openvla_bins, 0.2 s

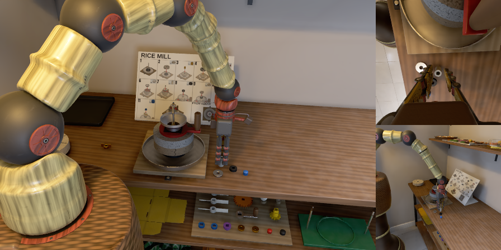R 124 114 1299, -1 84 54, 11 -53 84, 32. Base. Camera 840, 1 -84 -54

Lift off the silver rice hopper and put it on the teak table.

129 110 118 128 128 128 63 128 128 128
